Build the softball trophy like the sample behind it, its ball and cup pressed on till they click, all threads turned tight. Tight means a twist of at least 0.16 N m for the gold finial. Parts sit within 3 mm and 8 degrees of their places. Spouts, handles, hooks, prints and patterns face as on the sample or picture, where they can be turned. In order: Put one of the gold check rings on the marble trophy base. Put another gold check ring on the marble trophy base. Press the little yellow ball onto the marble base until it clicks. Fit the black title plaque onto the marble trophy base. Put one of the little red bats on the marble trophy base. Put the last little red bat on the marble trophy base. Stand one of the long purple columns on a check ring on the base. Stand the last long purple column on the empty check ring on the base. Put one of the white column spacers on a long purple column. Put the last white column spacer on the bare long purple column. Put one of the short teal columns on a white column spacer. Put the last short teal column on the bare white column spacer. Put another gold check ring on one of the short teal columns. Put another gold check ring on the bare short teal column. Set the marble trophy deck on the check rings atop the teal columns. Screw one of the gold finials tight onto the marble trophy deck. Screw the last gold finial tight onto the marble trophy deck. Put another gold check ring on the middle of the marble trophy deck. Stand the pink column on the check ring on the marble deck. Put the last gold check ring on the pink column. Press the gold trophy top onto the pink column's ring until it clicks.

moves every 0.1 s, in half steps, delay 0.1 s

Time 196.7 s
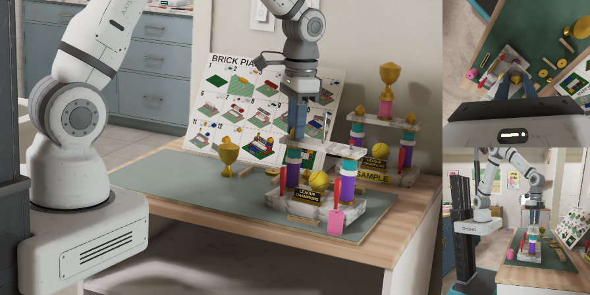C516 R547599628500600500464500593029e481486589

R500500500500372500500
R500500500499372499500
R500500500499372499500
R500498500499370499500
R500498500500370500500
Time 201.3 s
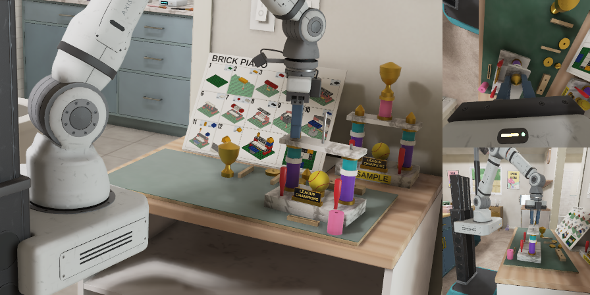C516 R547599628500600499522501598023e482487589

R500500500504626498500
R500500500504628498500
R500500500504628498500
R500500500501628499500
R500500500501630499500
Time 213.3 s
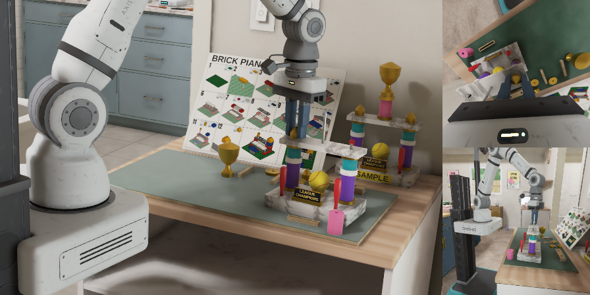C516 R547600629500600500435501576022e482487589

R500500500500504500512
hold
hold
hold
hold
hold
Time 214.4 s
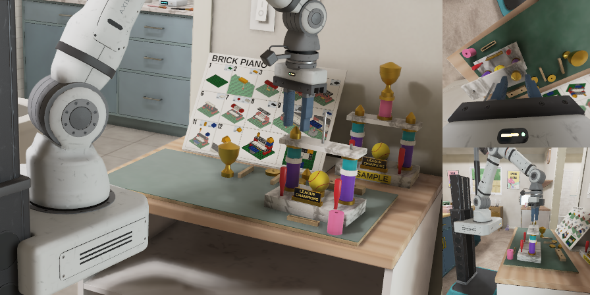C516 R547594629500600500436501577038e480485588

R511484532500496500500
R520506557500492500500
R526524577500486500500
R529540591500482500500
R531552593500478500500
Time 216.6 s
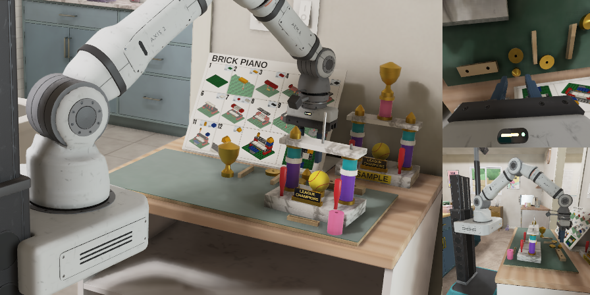C516 R560625668500600500414500551038e501515617

R499542499
R499546499
R500540500501498499500
R500526500
R500512500
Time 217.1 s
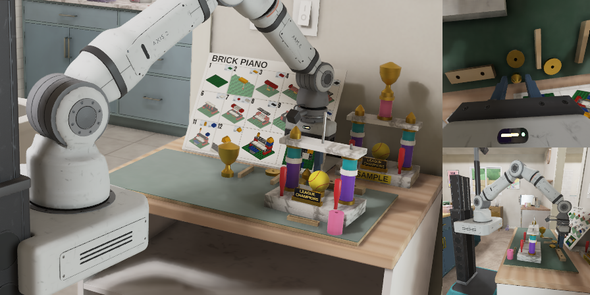C516 R560634668500600500414500551038e503519619

hold
hold
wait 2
R500498500500500500479
hold
hold
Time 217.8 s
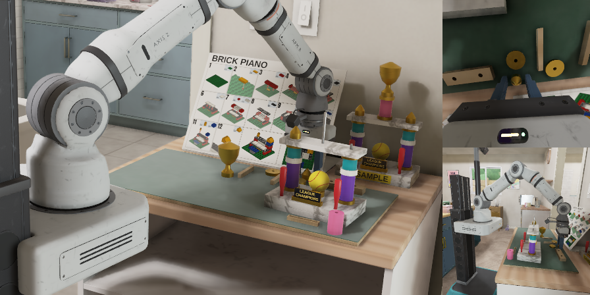C516 R560636668501600500414500551038e503520619

hold
hold
hold
hold
R500500500500500500493
R500500500500500500504
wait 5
R499488499
R500472497500498500500
R503446489500488500500
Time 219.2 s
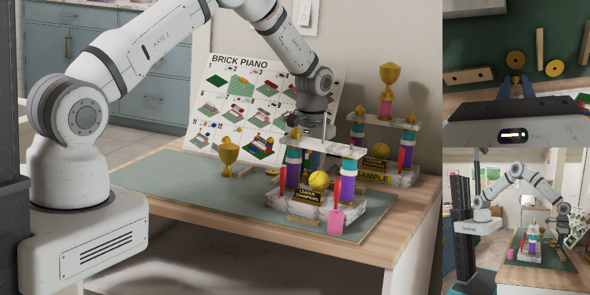C516 R560635668501600500414500551023e503520619

R505428477500474500500
R508422466500456500500
R509426459500440500500
R512434456499432501500
R513440452499430501500
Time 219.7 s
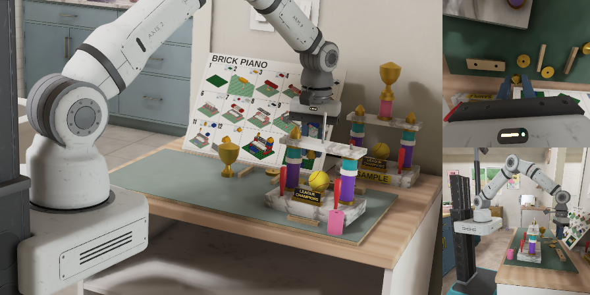C516 R562619662500600501403500524023e499510612

R513444449499430499500
R513446446499430499500
R513448446499428499500
R514452444500428500500
R515452443500430500500
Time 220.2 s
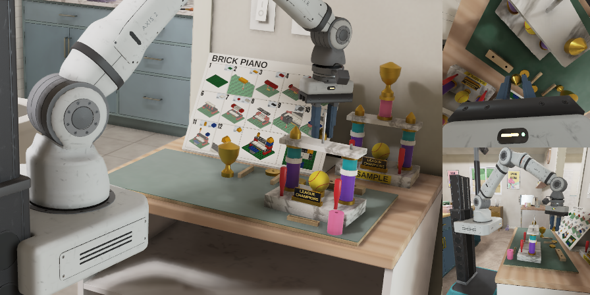C516 R565604649500600500407500464023e496501602

R515452440500430500500
R514456439499428499500
R514460439499428499500
R515460437499430499500
R517462436500430500500
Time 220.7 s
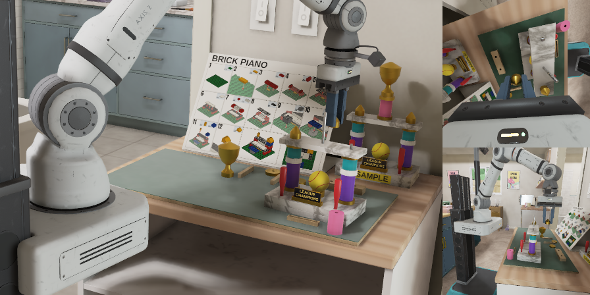C516 R568593634500600500445500416023e494495593

R517464433500436500500
R516468430499444499500
R515478437499460499500
R514490447500476500500
R509502464500490500500
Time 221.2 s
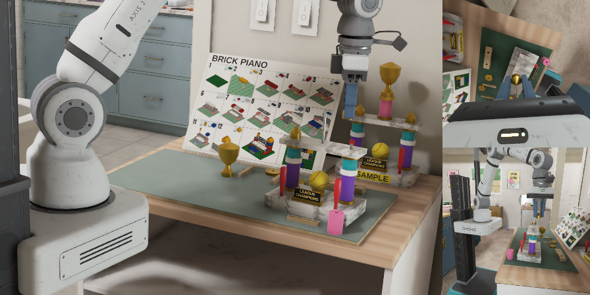C516 R572585617500600500493500400023e492491585

R505510480
R501508493
R501504499
hold
hold
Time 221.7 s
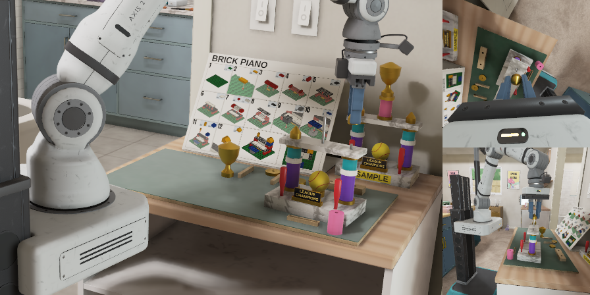C516 R574586612500600500497500400023e492491583

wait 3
R500514500
R501530499
R501544499
R500546500
R500538500
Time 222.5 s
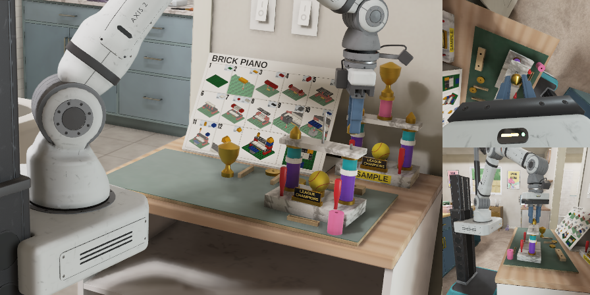C516 R574592612500600500497500400023e494492583

R500526500
R500518500
R500516500
R500510500
hold
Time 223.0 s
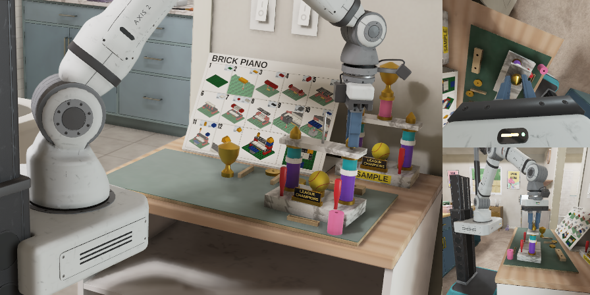C516 R574598612500600500497500400023e497494584

hold
R500502500500512500500
R500502500500532500500
R500502500500568500500
R500502500500602500500
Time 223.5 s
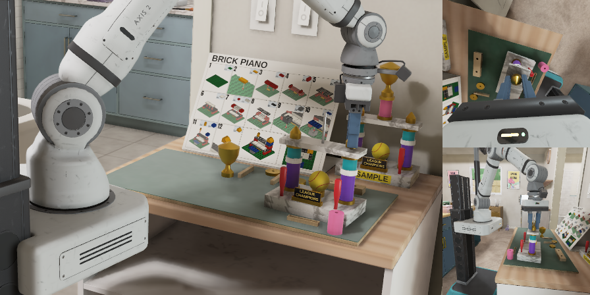C516 R574598612500600500483500401023e497494584

R500502500501620501500
R500502500501624501500
R500502500501626501500
R500502500501626501500
R500502500501626501500
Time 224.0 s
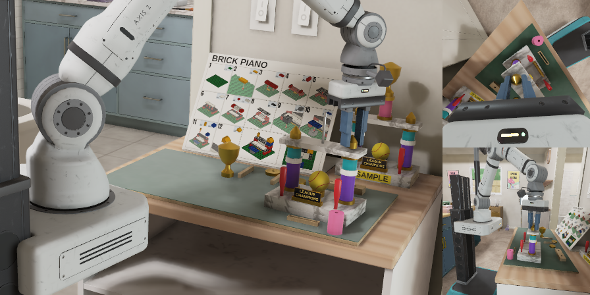C516 R574598612500600500407500464023e497494584

R501502501501620501500
R501502501501594501500
R501502501501564501500
R501502501501546501500
R501502501501542501500
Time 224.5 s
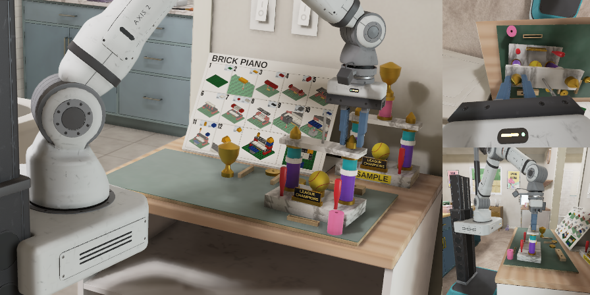C516 R574599612500600499409500542023e497494584

R501502501503542500500
R501502501503548500500
R501502501501574501500
R501502501501604501500
R501502501501620501500
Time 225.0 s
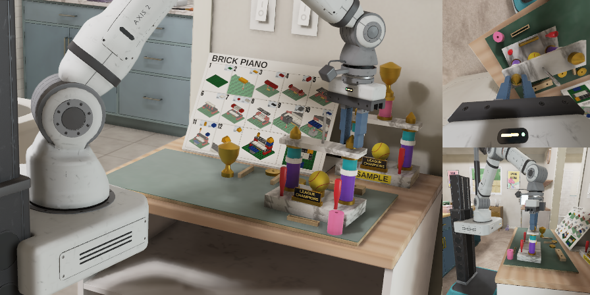C516 R574599612500600499440501580023e497494584

R501502501503624500500
R501502501503626500500
R501502501503626500500
R501502501503626500500
R501502501503624500500
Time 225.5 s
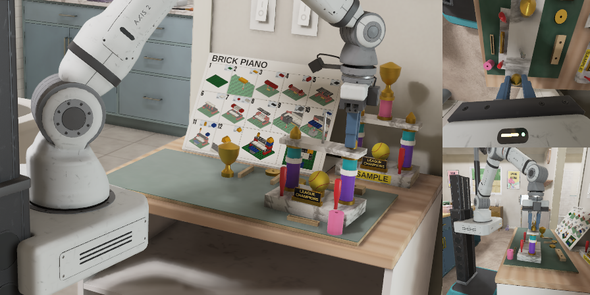C516 R574599612500600499542501591023e497494585

R501502501504624498500
R501502501504626498500
R503502500503626500500
R501502499503626500500
R500502500501626499500
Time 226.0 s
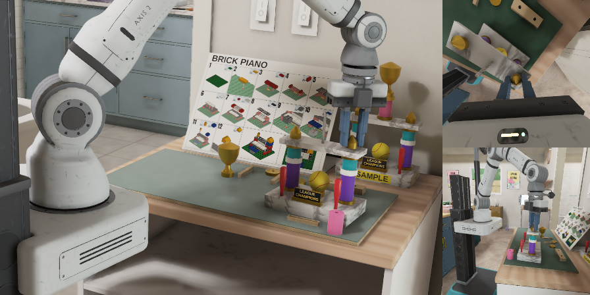C516 R574599612499600499600501506023e497494584

R500502500501626499500
R500502500500624500500
R500502500500618500500
R500502500500578500500
hold
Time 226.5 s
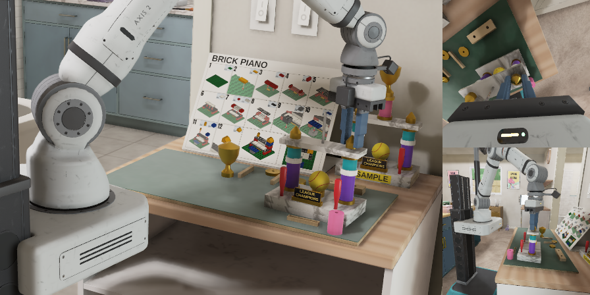C516 R574599612500600500556500417023e497494584

R500502500500506500500
hold
hold
R500502500500486500510
R500502500500468500506
R500502500500430500500
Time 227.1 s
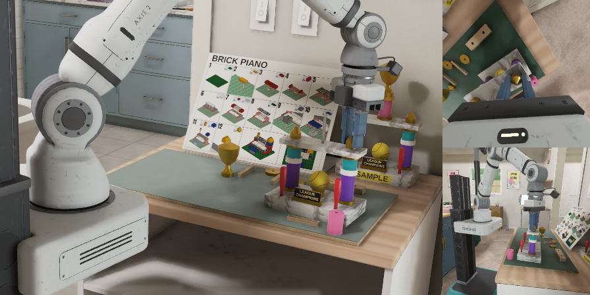C516 R574599612500600500553500415023e497494584

R500502500500396500500
R500502500500376500500
R500500500501370499500
R500498500500370497500
R500498500499372499500
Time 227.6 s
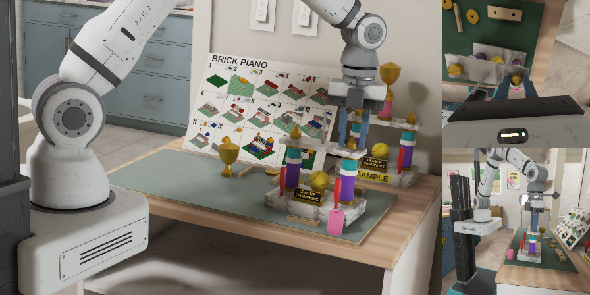C516 R574599612500600500599500484029e497494584

R500498500499372499500
R500500500500372500500
R499498499500372500500
R500500500499372499500
R500500500499372499500
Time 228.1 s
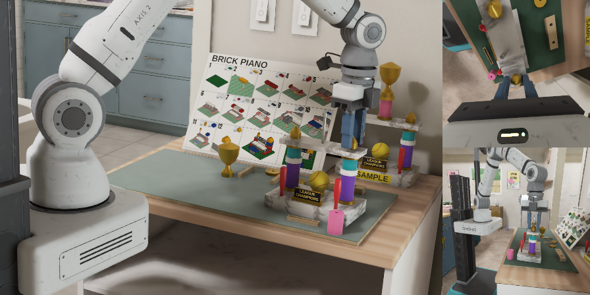C516 R574599612500600500558500582029e497494584

R500500500499372499500
R500498500500372500500
R500498500500370500500
R500500500499370499500
R501500499499372499500
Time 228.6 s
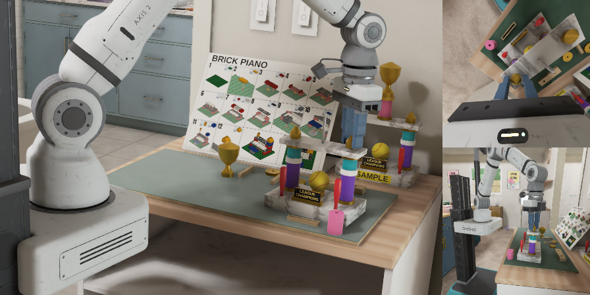C516 R574599612500600500452500588029e497494584

R500500500499372499500
R500500500500372500500
R499500499500372500500
R500498500499372499500
R500498500499372499500
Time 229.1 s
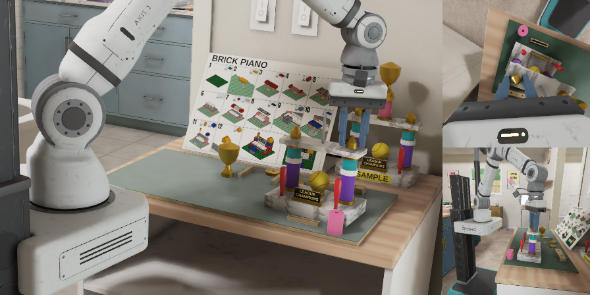C516 R574599612500600500400500495029e497494584

R500498500499372499500
R500500500500372500500
R500500500500372500500
R500500500500372500500
R500500500500378497500
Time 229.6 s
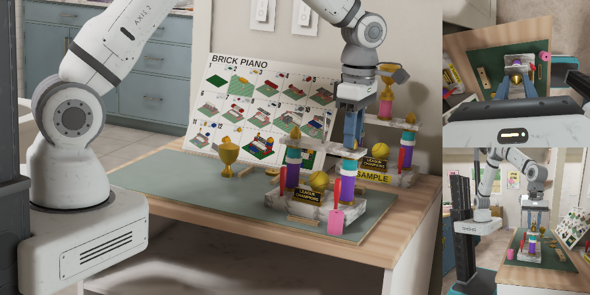C516 R574599612500600500460500408029e497494584

R500500500501420499500
R499498499500466500500
hold
R500500500
hold
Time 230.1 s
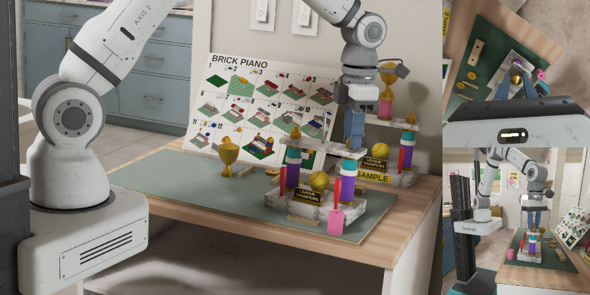C516 R574599612500600500517500402029e497494584

R500500500500508500488
R500500500500520500500
R500500500500550500500
R500500500500588500500
R500500500501618501500
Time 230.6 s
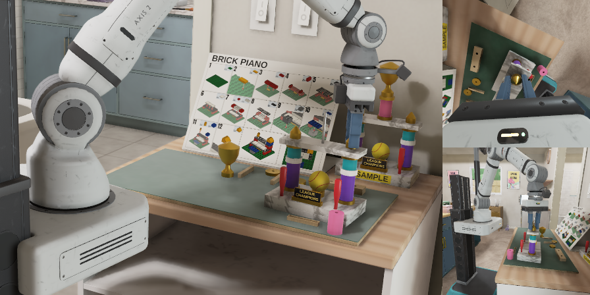C516 R574599612500600500494500400023e497494584

R500500500501628501494
R500500500501628501500
R500500500500628500500
R499500501501612501500
R500500503501580501500
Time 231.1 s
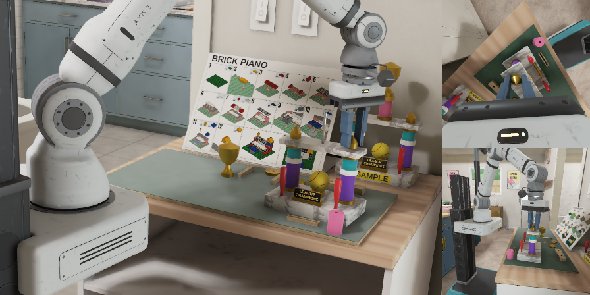C516 R574599612500600500409500460023e497494584

R501500501500554500500
R501500501500544500500
R501500501501542501500
R501500501501542501500
R501500501501560501500
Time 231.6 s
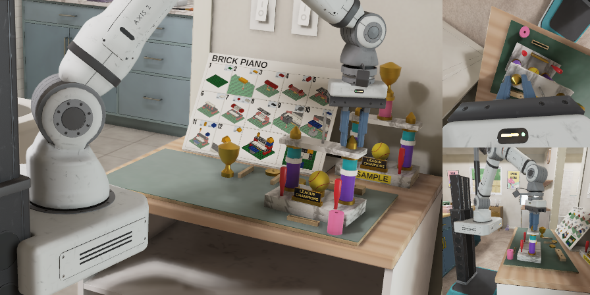C516 R574599612500600500400500505023e497494584

R501500501501592501500
R501500501501618501500
R501500501501626501500
R501500501503610500500
R501500501503580500500
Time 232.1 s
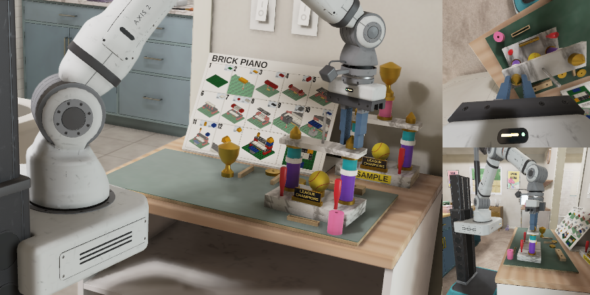C516 R574599612500600499440501580023e497494584

R501500501503554500500
R501500501503544500500
R501500501503542500500
R501500501503542500500
R501500501503560500500
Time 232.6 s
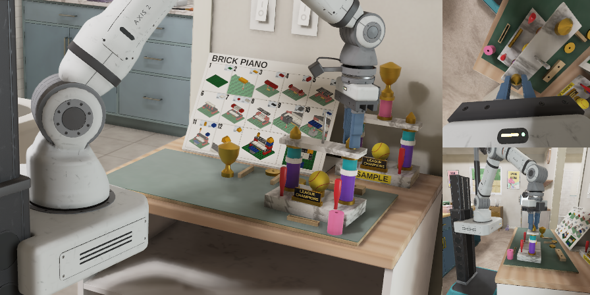C516 R574599612500600499482501598023e497494584

R501500501503592500500
R501500501503618500500
R503500500503626500500
R503500500503628500500
R503500500504628498500
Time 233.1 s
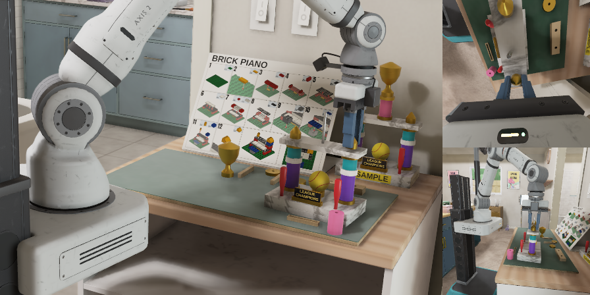C516 R574599612499600499564501577023e497494585

R503500500504630498500
R501500499501630499500
R501500499501630499500
R501500499501628499500
R501500499500628500500
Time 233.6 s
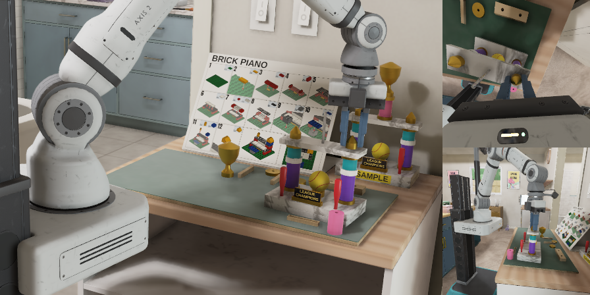C516 R574599612499600500597501475023e497494584

R501500499500628500500
R500500500500602500500
R500500500500556500500
hold
hold
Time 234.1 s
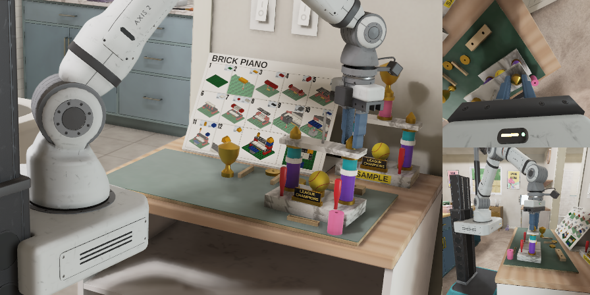C516 R574599612500600500550500413023e497494584

hold
R500500500500486500510
R500500500500466500506
R500500500500430500500
R500500500500396500500
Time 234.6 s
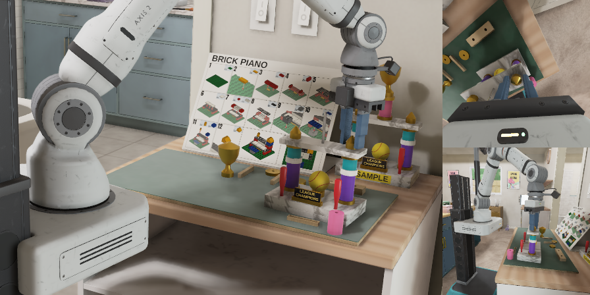C516 R574599612500600500562500422029e497494584

R500498500500376500500
R500498500499372499500
R499500499499370499500
R499500499500370500500
R500500500500372500500
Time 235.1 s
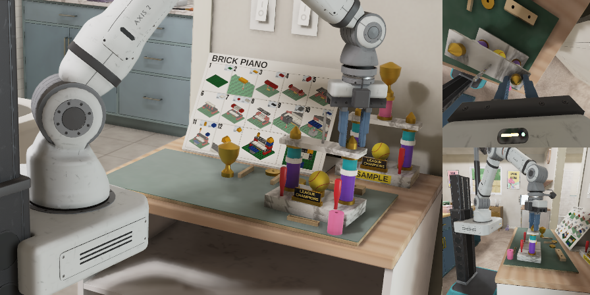C516 R574599612500600499598500517029e497494584

R500500500500372500500
R499500501500372500500
R500498500500372500500
R500500500499370499500
R499500499499370499500
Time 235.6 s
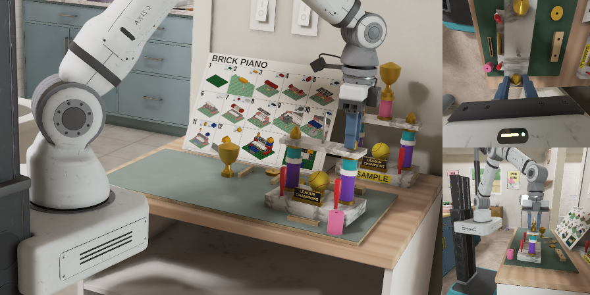C516 R574599612500600500528500596029e497494584

R499500499500372500500
R501498499500372500500
R501500499500372500500
R500500500499370499500
R500500500499370499500
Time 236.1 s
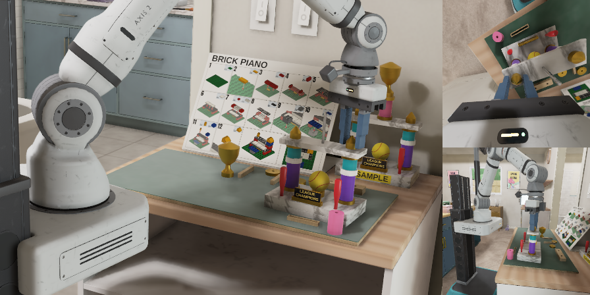C516 R574599612499600500426500567029e497494584

R500498500500372497500
R500498500500372500500
R500500500500372500500
R500502500499370499500
R500500500499372499500
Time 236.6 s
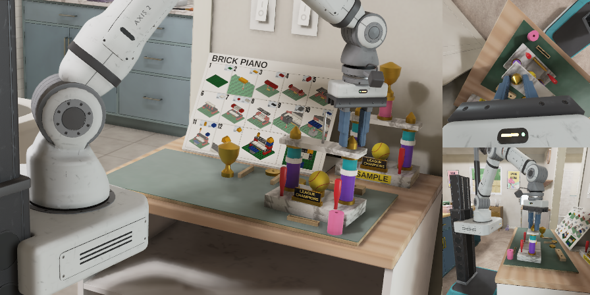C516 R574599612500600500407500463029e497494584

R500498500499372499500
R500498500500372500500
R500500500500370500500
R500500500500380500500
R500500500500420500500
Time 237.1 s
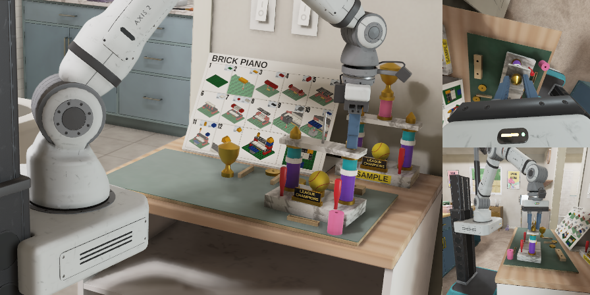C516 R574599612500600500493500400029e497494584

hold
hold
hold
R500500500500514500489
R500500500500532500500
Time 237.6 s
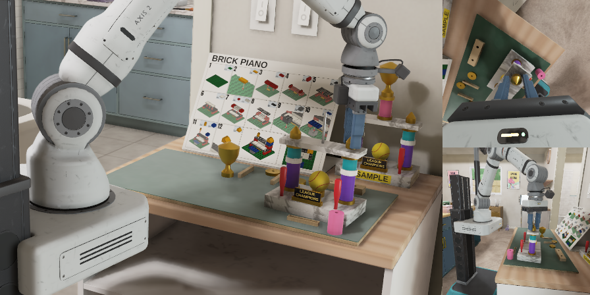C516 R574599612499600500517500401029e497494584

R500500500500570500500
R500500500500604500500
R500500500500624500500
R500500500501628501494
R499500501501628501500
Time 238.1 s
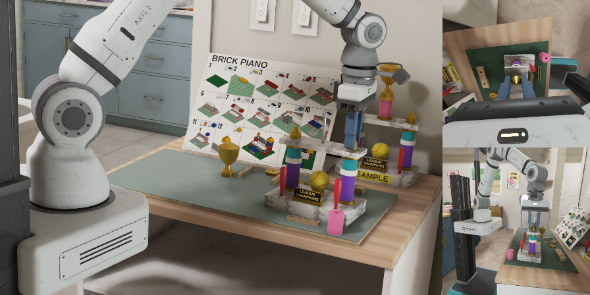C516 R574599612500600500444500417023e497494584

R499500501501628501500
R499500501500630500500
R500500503501630501500
R500500503501628501500
R501500501501628501500
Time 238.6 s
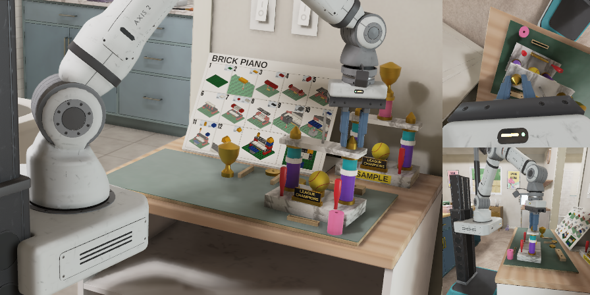C516 R574599612500600500401500515023e497494584

R501500501501628501500
R501500501501630501500
R501500501503630500500
R501500501503628500500
R501500501503628500500
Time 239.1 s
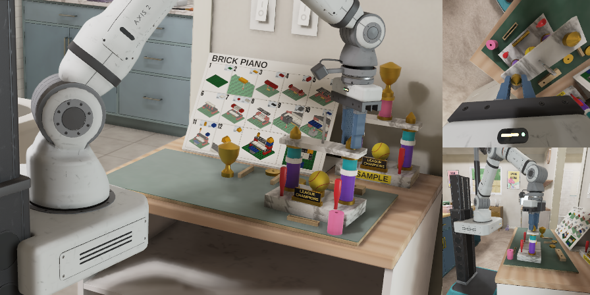C516 R574599612500600499470501595023e497494584

R501500501503624500500
R503500500503596500500
R503500500503564500500
R503500500503546500500
R503500500503544500500
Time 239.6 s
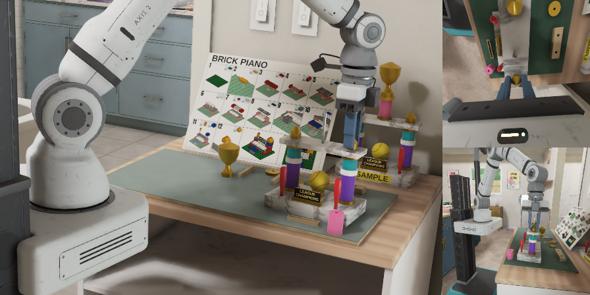C516 R574599612500600499550501587023e497494585

R503500500503544500500
R503500500501548499500
R503500500501574499500
R503500500501606499500
R501500499501624499500
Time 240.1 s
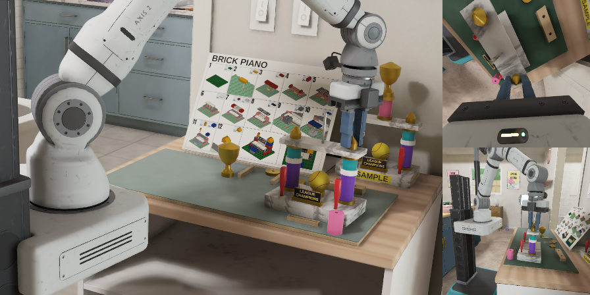C516 R574599612499600499586501551022e497495585

R501500499501628499500
R501500499501628499500
R501500499501630499500
R501500499501630499500
R500500500500620500500
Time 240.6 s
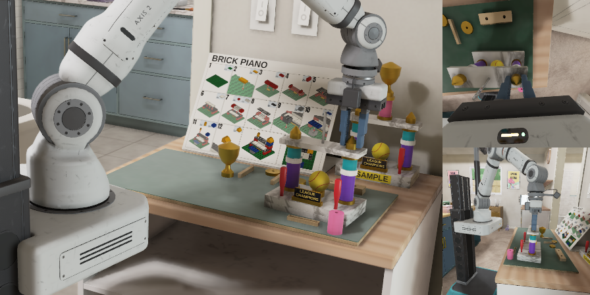C516 R574599612500600500584500445022e497494584

R500500500500578500500
R500500500500532500500
R500500500500506500500
hold
hold
R500500500500486500510
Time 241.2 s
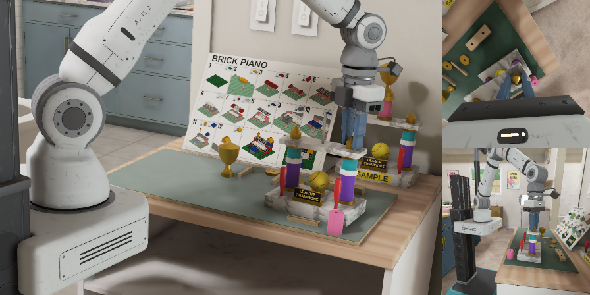C516 R574599612500600500550500414022e497494584

R500500500500468500507
R500500500500430500500
R500500500500396500500
R499498499500376500500
R499498499500372500500
